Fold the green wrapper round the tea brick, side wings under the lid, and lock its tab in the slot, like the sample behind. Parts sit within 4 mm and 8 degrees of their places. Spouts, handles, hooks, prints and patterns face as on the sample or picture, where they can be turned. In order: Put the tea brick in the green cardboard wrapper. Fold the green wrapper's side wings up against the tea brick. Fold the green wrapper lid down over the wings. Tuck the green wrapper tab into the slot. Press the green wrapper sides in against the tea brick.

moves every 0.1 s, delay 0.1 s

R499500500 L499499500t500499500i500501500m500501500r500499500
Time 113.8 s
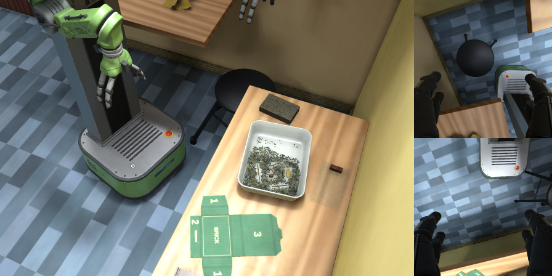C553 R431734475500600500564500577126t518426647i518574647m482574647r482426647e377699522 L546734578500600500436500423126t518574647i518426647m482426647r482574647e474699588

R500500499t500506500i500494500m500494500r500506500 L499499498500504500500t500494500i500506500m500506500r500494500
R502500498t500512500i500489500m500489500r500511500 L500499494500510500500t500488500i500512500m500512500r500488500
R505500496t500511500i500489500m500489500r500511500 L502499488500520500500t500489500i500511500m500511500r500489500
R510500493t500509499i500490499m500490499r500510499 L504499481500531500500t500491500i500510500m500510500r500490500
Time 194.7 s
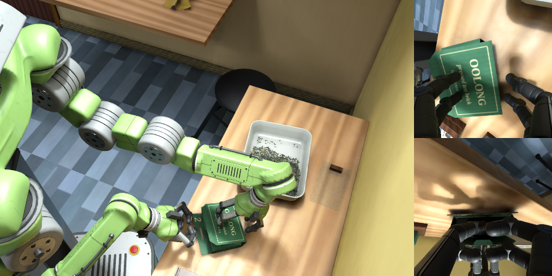C553 R489773374568572516477500597000t500500647i518511609m482511608r482489608e393753314 L519772378462593499593538502070t518543647i518457647m482458647r482543647e471709405

Re499496499
Lm500501500
R499499501 Lm500499500
hold
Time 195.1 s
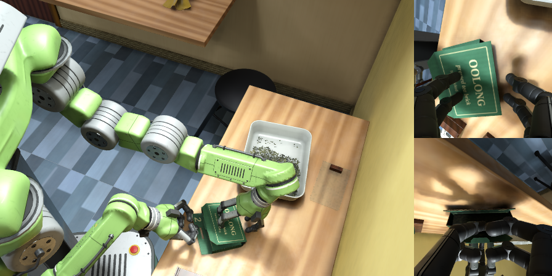C553 R490772374569571517476499597000t500500647i518511609m482511608r482489608e393752314 L519771378461592499592539502070t518543647i518457647m482459646r482543647e471708405

Rm500500501r500500501 Lm500499501
Rt503485505i500506513m500506513r500493513 Lm500499501
Rt508452505i500533531m500533531r500466531 Lm500499501
Rt513422493i500570527m500570527r500430527
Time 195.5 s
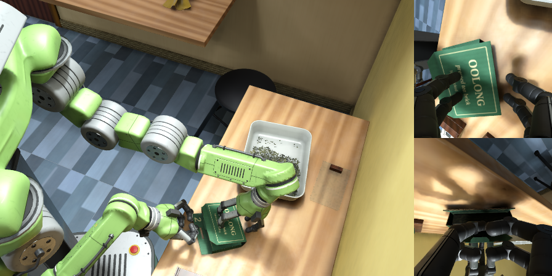C553 R490772374569571517476499597008t502490650i518515617m482515617r482485617e393752314 L519772378461592499592539502070t518543647i518457647m482458647r482543647e471708405

Rt513421477i500579506m500579506r500421506 Lm500498500
Rt508452479r500445491
Rt506476483i500528487m500528487r500472487
hold
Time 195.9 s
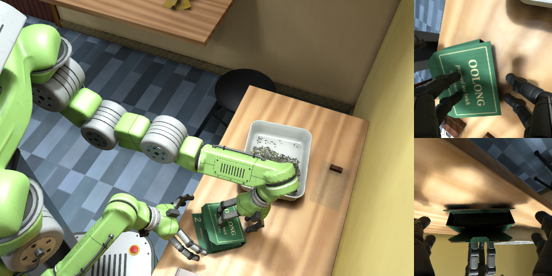C553 R490772374569570517476499597126t516405633i518596633m482595633r482404633e393752314 L519772378461592499592539502070t518543647i518457647m482457647r482543647e471708405

hold
R504501501500500498500
R509502502500500496500
R516504503501500494500
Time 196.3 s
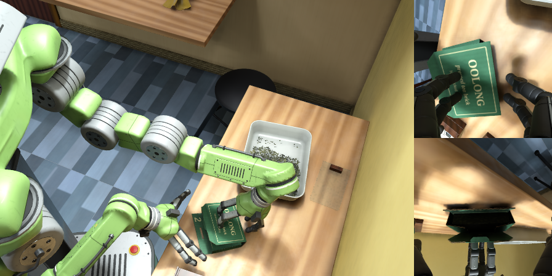C553 R492773374571569517476500597126t519400627i518603629m482603628r482398629e393753314 L519772378461592499592539502070t518543647i518457647m482457647r482543647e471708405

R520506503502500494500
R521506503502500494500
R518504503501500495500
R513502502
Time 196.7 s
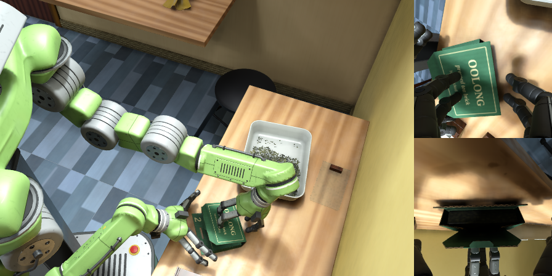C553 R500775375575563519476500597126t519400627i518603629m482603629r482398629e395755318 L519772378461592499592539502070t518543647i518457647m482457647r482543647e471708405

R508501501500500498500
R503500501
hold
hold
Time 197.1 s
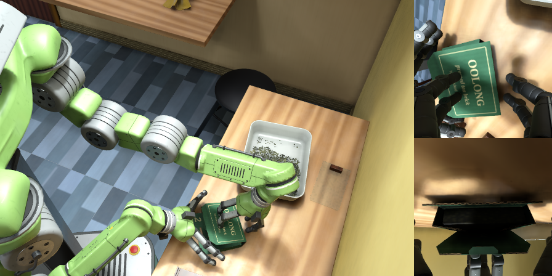C553 R503775376577561519476500597126t519400627i518603629m482603629r482398629e395756319 L519772378461592499592539502070t518543647i518457647m482457647r482543647e471708405

hold
Rt500509509i500491507
Rt500517513i500489509
Rt500518513i500488509 Lm500501500
Rt500510507i500488508
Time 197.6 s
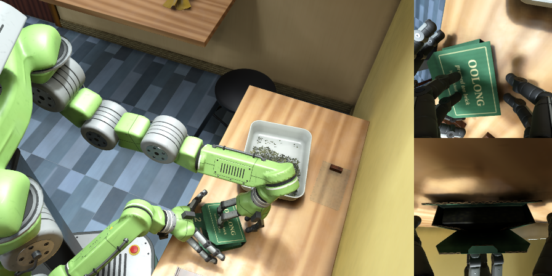C553 R503775376577561519476500597126t519412638i518594635m482603629r482398629e395756319 L519772378461592499592539502070t518543647i518457647m482457647r482543647e471708405

Rt500505503i500488507
Ri500490505
Rt499500500i500492504
Rt500501500i500493503
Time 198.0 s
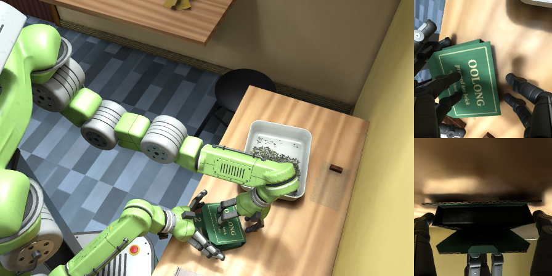C553 R503775376577561519476500597126t519419642i518582643m482603629r482398629e395756319 L519772378461592499592539502070t518543647i518457647m482457647r482543647e471708405

Ri500492503
Ri500492503
Rt500501501i500492503
Rt500502501i500492503
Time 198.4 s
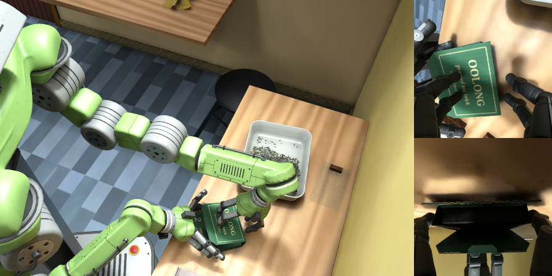C553 R503775376577561519476500597126t519420642i518575645m482603629r482398629e395756319 L519771378461592499592539502070t518543647i518457647m482457647r482543647e471708405

Rt500501501i500493502
hold
R501500502500503500500t500497498
R503500503500506500500t500492495 L499499501500501501500
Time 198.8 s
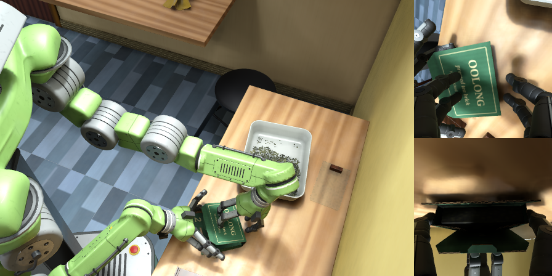C553 R503775376577561519476500597126t519421643i518572646m482603629r482398629e396756319 L519771378461592499592539502070t518543647i518457647m482457647r482543647e471708405

R504500505500508500500t500494497
R505500507500510500500t500502501 L499499500500501499500
R506499508500511500500t500505503i500496501 L498500500500500497500
R506499508500510500500 L497500501500500496500
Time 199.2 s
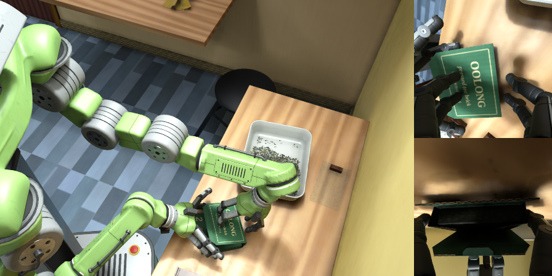C553 R505775378578561509489499599126t519416640i518568647m482603629r482398629e402757322 L519772378461592500592539501070t518543647i518457647m482457647r482543647e471709405

R506499507500507500500 L497501501500500494500
R505499506500505500500 L497502500500500493500
R504499504i500498500 L497502500500500492500
R504500503i500496501 L497502500500500491500
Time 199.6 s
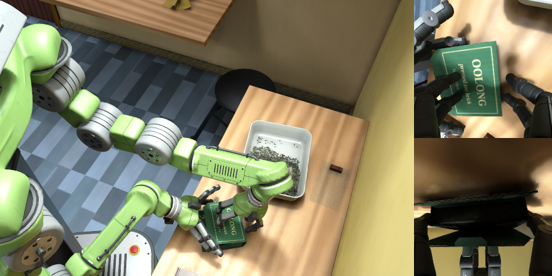C553 R508775380579562501499500600126t519418641i518566648m482603629r482398629e407758326 L519772378469595500595531501070t518543647i518457647m482457647r482543647e465714406

R503500502i500496501 L496502501500500491500
R502500502i500496501 L496501501500500491500
L497502500500500493500m500499501
L498502500500500495500m500498501
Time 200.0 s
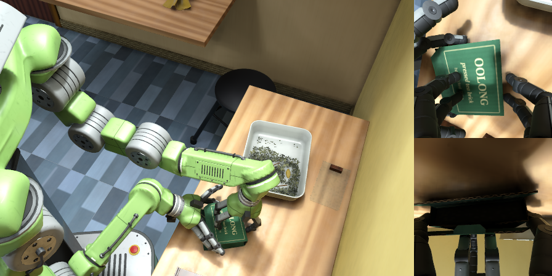C553 R509775380579562501499499600126t519417641i518565648m482603629r482398629e408758327 L518773379482598499598518501070t518543647i518457647m482458646r482543647e458720408

R501499501 L498502500500500497500
hold
Lm500498500
hold
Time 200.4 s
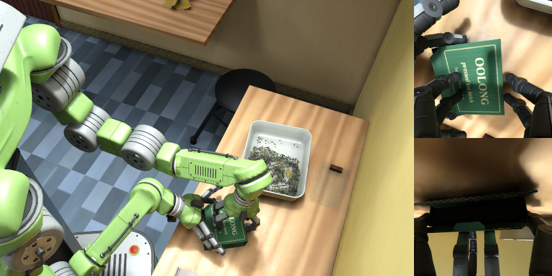C553 R509775381579562501499499600126t519417641i518565648m482603629r482398629e408758327 L518773378486599499599514501070t518543647i518457647m482458647r482543647e456722408

Rt500502501i500498501
Rt500501500i500499500 Lm500498500
Rt500499500i500501500 Lm500498500
Rt500499499 Lm500498500r500499499
Rt500498499i500502500
Rt500498498i500503500
Rt500492494i500508498 Lm500501500
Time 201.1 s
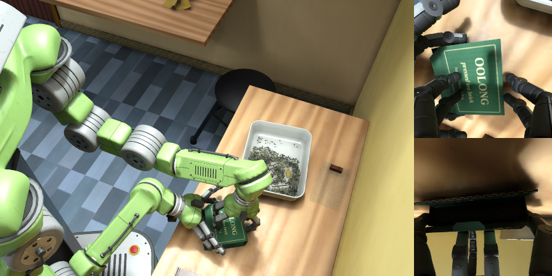C553 R509775381579561501499499600126t519415640i518567648m482603629r482398629e408758327 L518773378485599500599515501070t518543647i518457647m482456647r482543646e456722408

Rt500490492i500514494
Ri500518490
Ri500521488
Ri500516490 Lr500499501
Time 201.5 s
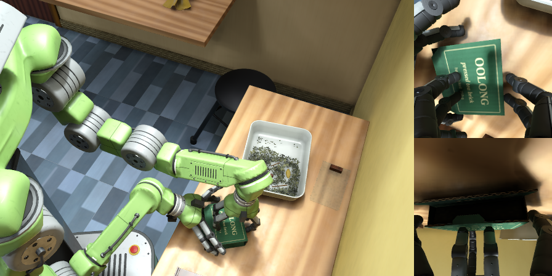C553 R509775381579562501499499600126t519405632i518583641m482603629r482398629e408758327 L518773378485599500599515501070t518543647i518457647m482456647r482543646e456721408

hold
R498500500m500499500r500501500
R496500499m500498502r500502502
R492499497m500496502r500504502
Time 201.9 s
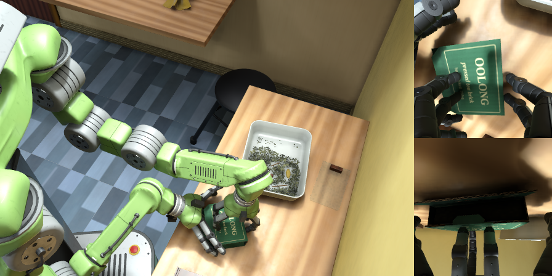C553 R509775381579562501499499600126t519404631i518596633m482602629r482398629e407758327 L518773378485599500599515501070t518543647i518457647m482456647r482543647e456722408

R487499496499499500500m500495503r500505503
R482497495499497501500
R478496494500496502500m500498501r500502501
R476495494500496503500
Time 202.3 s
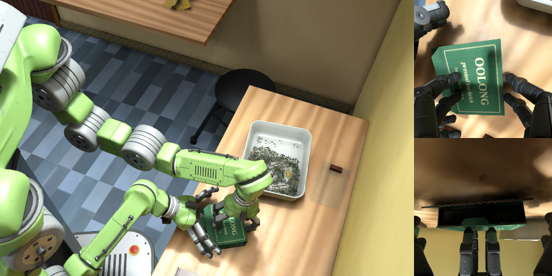C553 R503775379578562503496500600126t519404631i518596633m482596632r482404632e403757322 L518773378485599500599515501070t518543647i518457647m482456647r482543647e456722408

R475494495499495505500
R476493495499495506500
R479492495499495507500 Lr500499499
R483492495499495507500
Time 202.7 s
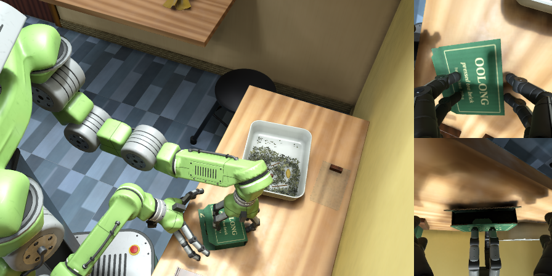C553 R493772376573568508489500599126t519404631i518596633m482596633r482404633e399754317 L518773378485599500599515501070t518543647i518457647m482456647r482543647e456722408

R487492496499497508500
R490493498499498507500 Lm500501500r500499500
R494495500500499504500
hold
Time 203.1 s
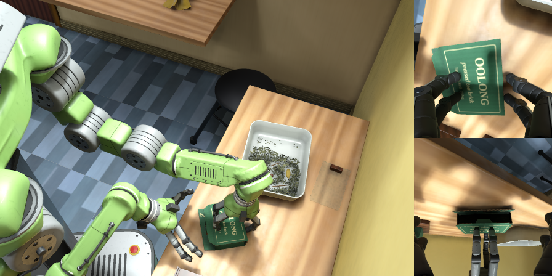C553 R488770375565575510484500599126t519404631i518596633m482596633r482404633e398753317 L518773378485599500599515501070t518543647i518457647m482456647r482543646e456721408

hold
hold
Rt499507505i500496503m500496503r500504503 Lm500502500
Rt499535520i500478514m500480513r500520513
Rt500567524i500445523m500445523r500555523 Lr500499501
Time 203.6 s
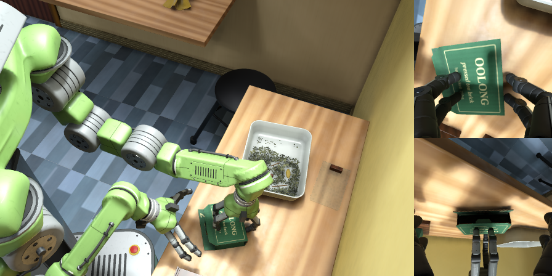C553 R488769375565575511484499599126t518416640i518590637m482590637r482410637e398753317 L518773378485599500599515501070t518543647i518457647m482457647r482543646e456721408

Rt500591511i500429519m500428520r500572520
Rt500598482i500439510m500435509r500565509
Rt500567476i500463501m500463501r500537501
Rt500534481i500484499
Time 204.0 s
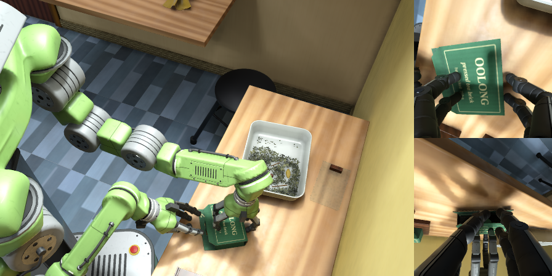C553 R488770375565575511484499599000t518520645i518529658m482518656r482482656e398753317 L518773378485599500599515501070t518543647i518457647m482457647r482543647e456721408

Rt499512492i500488498m500495499r500505499 Lr500498500
Rt496504496i500475491m500493493r500507493
Rt489490501i500476475m500492476r500508476
Rt485481501i500482458m500499460r500501460
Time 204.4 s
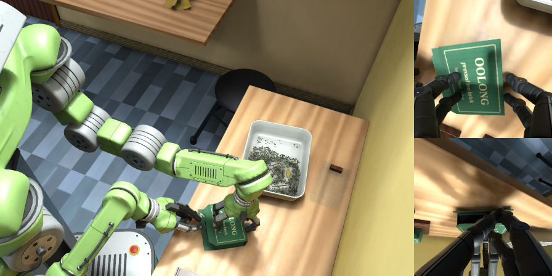C553 R488770375565575511484499599000t514519645i518525653m482506647r482494647e398753317 L518773378485599500599515501070t518543647i518457647m482457647r482543647e456721408

Rt488483501i500487457m500504464r500496464 Lm500502500
Rt496491500i500496471 Lr500499499
Rt497494500i500503490m500500489r500500489
Ri500502497m500502495r500498495
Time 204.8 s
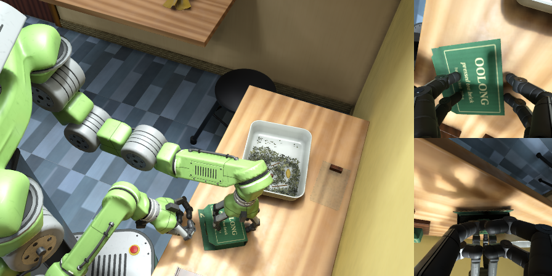C553 R488770375565575511484499599000t502502645i518512610m482509611r482491611e398753317 L518773378485599500599515501070t518543647i518457647m482457647r482543646e456721408

Ri500500498
R502500499499498501500t499499501
R507499497499495501500
R514499493500493500500t500501501
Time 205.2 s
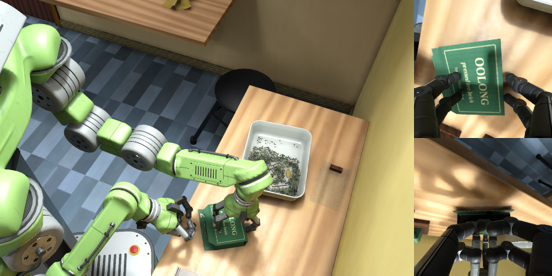C553 R489770374564576512481500598000t500499646i518512609m482511608r482489608e398753318 L518773378485599500599515501070t518543647i518457647m482457647r482543646e456721408

R520500488500492500500
R522502487500492500500i500499500 Lr500498500
R520503489500492499500
R515505493500494499500
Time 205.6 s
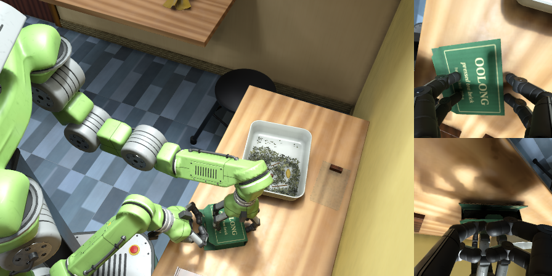C553 R498770370562576520470500595000t500500647i518511608m482511608r482489608e397754323 L518773378485599500599515501070t518543647i518457647m482457647r482543646e457721408

R508506497 Lr500498501
R503505500500499500500 L500499501500500502500
R500503500 L501497501499500507500
L502496498498498509500m500501500
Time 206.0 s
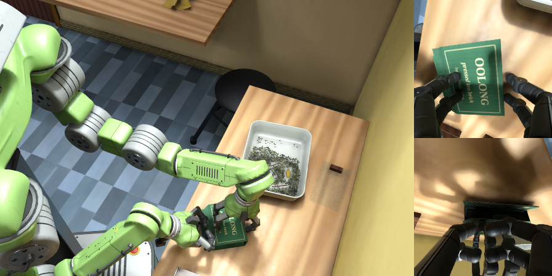C553 R500772369562576522467500594000t500501646i518511608m482511608r482489608e398754324 L518773379481598499598519501070t518543647i518457647m482458647r482543647e459719407

L503496493499495507500m500499500
L502497487500492504500
Rt500498501 L502498482501490501500r500500499
L500500482501491498500r500501499
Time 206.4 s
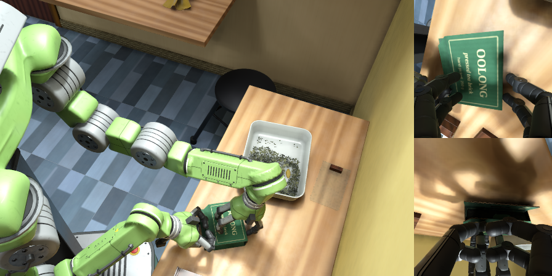C553 R500772369562576522467500594000t500501646i518511608m482511608r482489608e398754324 L519772373473596497596527511070t518543647i518457647m482458647r482541647e464716405

L498501488501495494500
R499501501 L497502495501499492500r500501500
Rt501497501 L496503499501500492500
L497502500501500494500
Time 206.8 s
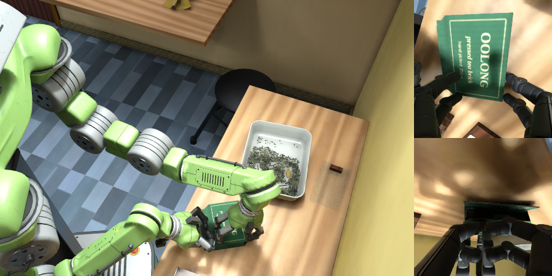C553 R500772369562576522467500594000t500501646i518511608m482511608r482489608e398754324 L519773370483599497597517516070t518543647i518457647m482458647r482543646e460721404

Rt501497502 L498501500500500497500
hold
R499502500
hold
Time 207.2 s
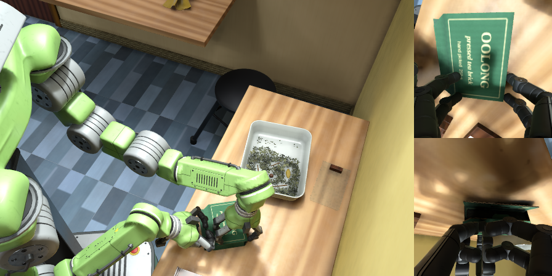C553 R500772369562575522467500594000t500501646i518511608m482511608r482489608e398754324 L519773370485599497598515516071t518543647i518457647m482457647r482543647e459722404

R497501500
R493499500 Lm500499500
R488500499
R483504498 Li500501500
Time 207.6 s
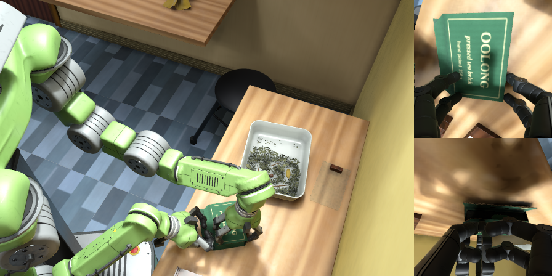C553 R497772369562576522467500594000t500498648i518511608m482511608r482489608e396754323 L519773370485599497598515516071t518543647i518456647m482457647r482543647e459722404

R483509497
R486513498t501500500
R491514499t500502499 L500500501500500501500
R497511501 L500499501500500503500
